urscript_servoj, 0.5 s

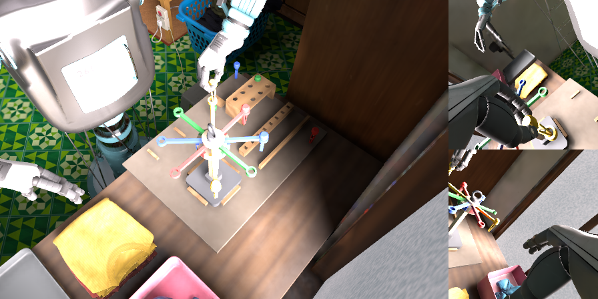R joints 58 86 -33 124 101 -50 -3, 447 -282 353, 26 22 -94, 72 61 34, 96, tips 15 -12 123, 21 106 124, 4 106 125. L joints 97 56 -71 111 116 -76 -29, 416 169 326, -1 0 -100, -8 100 0, 14, tips 15 -31 125, 21 -62 126, 4 -60 125. Torso joints 320. Base. Camera 879 -238 991, -37 37 -85, 68 73 2
servoj([1.0174, 1.5039, -0.5761, 2.1650, 1.7627, -0.8717, -0.0477]) # right
rq_move(0) # right
set_thumb([0.015, -0.012, 0.123]) # right
set_index([0.021, 0.106, 0.124]) # right
set_middle([0.004, 0.106, 0.125]) # right
servoj([1.6930, 0.9811, -1.2339, 1.9301, 2.0197, -1.3220, -0.5086]) # left
rq_move(217) # left
set_thumb([0.015, -0.031, 0.125]) # left
set_index([0.021, -0.062, 0.126]) # left
set_middle([0.004, -0.060, 0.125]) # left
set_torso([0.320])
set_base([0.000, 0.000, 0.0000])

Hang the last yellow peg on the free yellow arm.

servoj([1.0176, 1.5029, -0.5763, 2.1647, 1.7615, -0.8721, -0.0474]) # right
servoj([1.5987, 1.0052, -1.2605, 1.9703, 1.9519, -1.2457, -0.5422]) # left
rq_move(254) # left
set_thumb([0.018, -0.052, 0.118]) # left
set_index([0.020, -0.048, 0.121]) # left
set_middle([0.005, -0.054, 0.123]) # left
set_base([0.000, 0.000, 0.0001])
